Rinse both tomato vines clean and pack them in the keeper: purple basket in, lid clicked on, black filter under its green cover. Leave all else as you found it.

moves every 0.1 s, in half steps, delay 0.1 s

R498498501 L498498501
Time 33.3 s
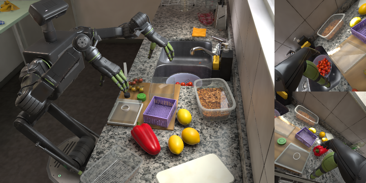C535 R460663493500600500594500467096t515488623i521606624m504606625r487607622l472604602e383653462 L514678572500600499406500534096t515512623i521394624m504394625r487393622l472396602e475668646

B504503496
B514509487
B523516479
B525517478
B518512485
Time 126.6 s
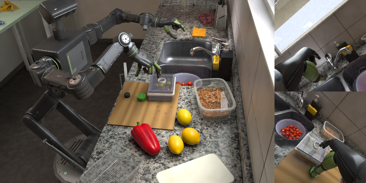C535 R495685545500600503599500486088t515495624i524597625m506598625r490540566l478539560e426658487 L547672631566571475434571524036t515489624i515418625m506457574r490460566l478461559e451667708

R427504494498494500500i500488500m500488500
R413508493498492500500i500488500m500488500
R409516492498490501500t500501498i500494500m500488500
R419538492498492501500t500508499i500495500m500495500
R437556495498494501500t500510500i500497500m500496500
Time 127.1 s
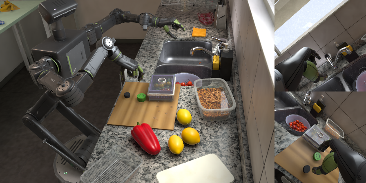C535 R475688543501600501600499493061t515504625i524581625m506581625r490540566l478539560e417659478 L547672630566571475434571524036t515489624i515418625m506457574r490460566l478461559e451667708

R464564497t500500499i500499500m500499500
R484560498t500505500i500495500m500495499r500500499l501500499
R494548500i500499500m500499500r499500500l501500500
R498534500
R498516500t500505500i500499500m500499500
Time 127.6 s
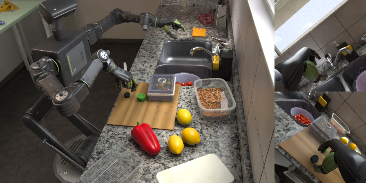C535 R468704543500600500600500495049t515513624i524577625m506577625r490540566l479539559e412667474 L547672631566571475434571524036t515489624i515418625m506457574r490460566l478461559e451667708

R496504499t500502500i500501500m500501500
hold
Ri500501500
R499500498t500505500i500495500m500495500
R499508498m500495500
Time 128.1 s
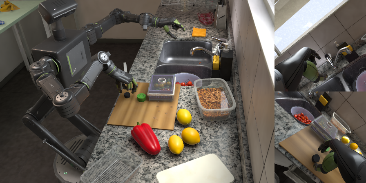C535 R468705543500600500600500495047t515516624i524578625m506578625r490540566l479539560e412669474 L547672631566571475434571524036t515489624i515418625m506457574r490460566l478461559e451667708

R499518498t500505500i500495500
R499522498t500504500
R497518497t500510498i499495499m500496499r500500498l500500498
R497510497t500503500i500498500m500498500r501500500l500500499
R498502500500498500500t500498500i500501500m500500501l500500501
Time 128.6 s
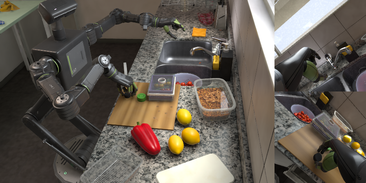C535 R468710542500600500600500495030t515526624i523570625m506571625r490540565l479539559e411671473 L547672630566571475434571524036t515489624i515418625m506457574r490460566l478461559e451667708

Rm500501501r500500501l500500501
R498498500m500501500
Rt500504500i500495500m500494500
Ri500495500m500495500
Ri500495500m500495500
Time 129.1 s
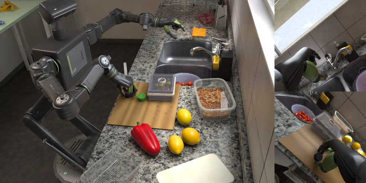C535 R468710543500600500600500496031t515524624i524570625m506569625r490540566l478539560e411672473 L547672631566571475434571524036t515489624i515418625m506457574r490460566l478461559e451667708

Rt500504500i500495500m500494500
Rt500499500i500495500m500499500
Rt500503499i500499499m500499499
Rt501509498i499498499m500497498r500500498l501500498
Rt501516496i499496498m500494497r500500497
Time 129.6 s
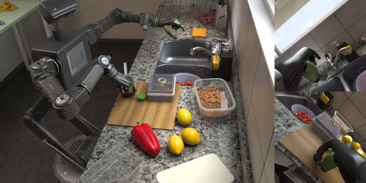C535 R468710543500600500600500496027t515525624i524566625m506566625r490540566l478539560e411672473 L547672631566571475434571524036t515489624i515418625m506457574r490460566l478461559e451667708

Ri499494499l501500497
Rm499493498r500500497
Ri499493499r500500497l501500497
Ri499493498
Rr500500497l500500498
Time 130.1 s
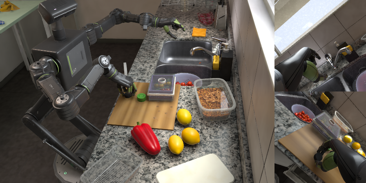C535 R468710543500600500600500496024t515527624i524567626m506566625r490540561l479539556e411672473 L547672630566571475434571524036t515489624i515418625m506457574r490460566l478461559e451667708

Rl500500498
hold
R496494499r500501498l500501498
R496480499
R498460500
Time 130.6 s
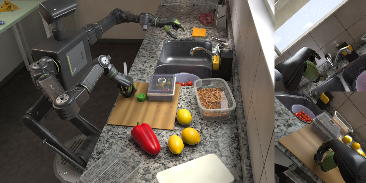C535 R468710543500600500600500496024t515527624i524566625m506565625r490540558l479540553e411672473 L547672630566571475434571524036t515489624i515418625m506457574r490460566l478461559e451667708

R498436500r500501498l500501499
R500418498
R508408500
R524410502r499502499l500501499
R555436503
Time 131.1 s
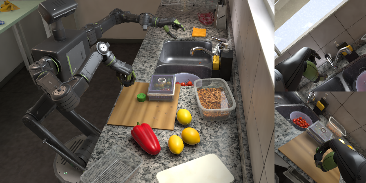C535 R470690543500600500600500496024t515527624i524566625m506565625r490541556l478541551e413662475 L547672630566571475434571524036t515489624i515418625m506457574r490460566l478461559e451667708

R583466504
R598488504
R600496504
R600500504
R597500506
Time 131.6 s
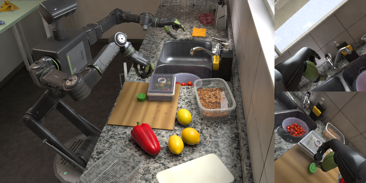C535 R494684544499600500600501496024t515527624i524566625m506565625r490543556l478542551e423657484 L547672630566571475434571524036t515489624i515418625m506457574r490460566l478461559e451667708

R590504504
R576508502
R547518501
R521526499
R505518497
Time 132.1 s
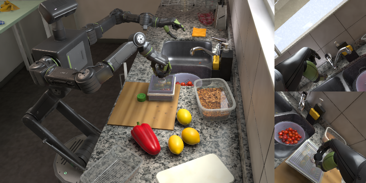C535 R513687546499600500600501496024t515527624i524566625m506565625r490543556l478542551e433657496 L547672631566571475434571524036t515489624i515418625m506457574r490460566l478461559e451667708

hold
hold
hold
R497504503502500509500
R497510505501500521500
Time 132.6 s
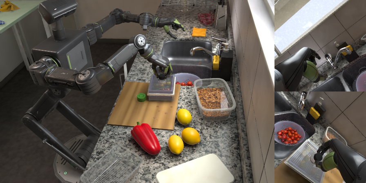C535 R514688546499600500600501496024t515527624i524566625m506565625r490543556l478542551e433659496 L547672631566571475434571524036t515489624i515418625m506457574r490460566l478461559e451667708

R500510502499500527500
R502508500500500525500
R506504500502500515500
R509500498501500502500
R503500497499500487500
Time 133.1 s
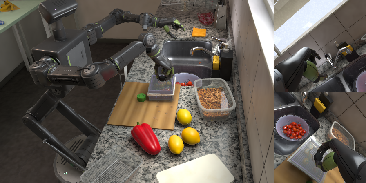C535 R515691547480598501598520496024t515527624i524566625m506565625r490543556l478542551e438657504 L547672631566571475434571524036t515489624i515418625m506457574r490460566l478461559e451667708

R494502499498500477500
R488502499499500473500
R486504499498500475500
R490504500500500484500
hold
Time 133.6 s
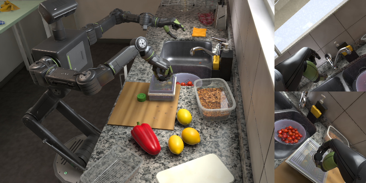C535 R514692546500600499600500496024t515527624i524566625m506565625r490543556l478542551e434660497 L547672630566571475434571525036t515489624i515418625m506457574r490460566l478461559e451667708

hold
R498500500t500510498i499495499m501496499
R496498499t500503500i500498500m500499500
Rt500499500i500501500m500501500
Rt500497500i500503500m500503500
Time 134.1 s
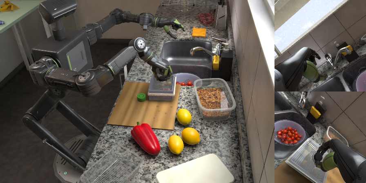C535 R514692546502600500600498496025t515526624i524567625m506566625r490543556l478542551e433660496 L547672631566571475434571524036t515489624i515418625m506457574r490460566l478461559e451667708

R498498500t500495500i500505500m500505500
R498494500t500483500i500517500m500520500r500498504l501498504
R498478500i500516500m500524500r500499504l500499503
R494458499500502500500t500488500m500515500r500498507l501498506
R485448494500516500500m500503500
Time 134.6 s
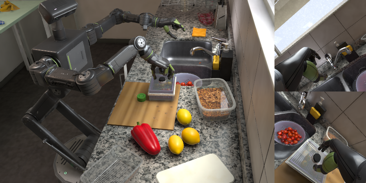C535 R514689546501600500600499496059t515510625i524583625m506586625r490542559l478541554e433659496 L547672630566571475434571525036t515489624i515418625m506457574r490460566l478461559e451667708

R474450489500532500500r500500504l500500503e499472506
R465468485500542500500r500500502l500500502e499480504
R459488483500548500500r500500502
R457500481501550502500
R459502482502552500500r500500502l501500501
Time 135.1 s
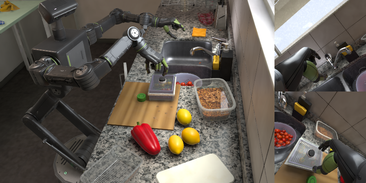C535 R506681543501600500593499462062t515508624i524585625m506586625r490541564l478540558e432653496 L547672631566571475434571524036t515489624i515418625m506457574r490460566l478461559e451667708

R459502483500552500500
R456502485500552502500e498470510
R456504485500550502500l500499501e493454511
R459508483500550502500e491450512
R459516483502552500500e493460513
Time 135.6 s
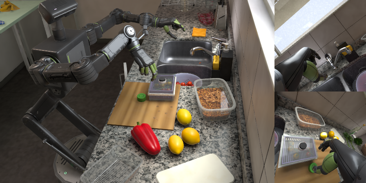C535 R495683539501600500564499423062t515508624i524585625m506586625r490541566l479539560e431647498 L547672631566571475434571524036t515489624i515418625m506457574r490460566l478461559e451667708

R459526482502552500500e495470511
R465548485502542500500e498480510
R474566489500532500500e501488511
R485568494500518502500e505496512
R494560499
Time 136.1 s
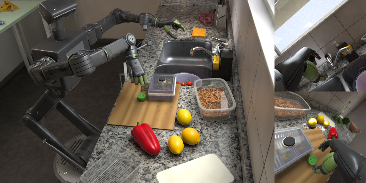C535 R487695535501600500530500405062t515508624i524585625m506586625r490541566l478539560e430639500 L547672630566571475434571524036t515489624i515418625m506457574r490460566l478461559e451667708

R498550500
R496538499
R496520499
hold
hold
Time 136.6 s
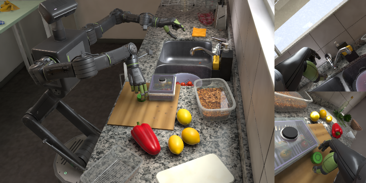C535 R487706535500600500530500405062t515508624i524585625m506586625r490541566l478539560e431643500 L547672630566571475434571525036t515489624i515418625m506457574r490460566l478461559e451667708

hold
R497506497t500505500i500495500m501495500
R497514495
R497518495i500495500m500495500
R497516497t500501500i500499500m500499500
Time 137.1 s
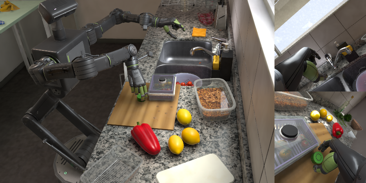C535 R487708535500600500530500405054t515512625i524581625m507581625r490541566l478539560e432644500 L547672631566571475434571524036t515489624i515418625m506457574r490460566l478461559e451667708

R496510499t501505500i500497500m500497500r500500499l501501499
Rt500502500i500499500m500499500r500499500l501500500
Rt500505500i500497500m500497500r500500499l501500499
Rt500499500i500501500m500501500r500500501l500500501
Rt500504500i500495500m500495500
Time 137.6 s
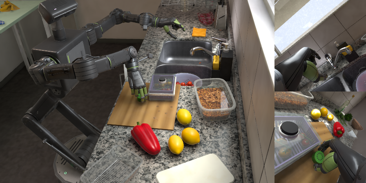C535 R486710534500600500530500405047t515516625i524578625m506579625r490540566l479539559e432645500 L547672631566571475434571524036t515489624i515418625m506457574r490460566l478461559e451667708

Rt500504500i500495500m500495500
hold
Rt500499500i500499500m500495500l500500499
Rt500504499i500498499m500498499r500500499
Rt501515497i499493499m500494498r500500497l501500498
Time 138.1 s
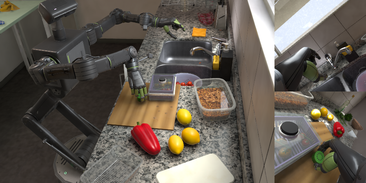C535 R486710534500600500530500405042t515517625i524574625m506573626r490541567l478539560e432645500 L547672631566571475434571524036t515489624i515418625m506457574r490460566l478461559e451667708

Rt502525494i499489498m500491497l501500497
Rt502527493i499487497m500489496r500500497
Ri499486497m499488496r500500497l501500497
Rm499487496r500500497
Rr500500497l501501498
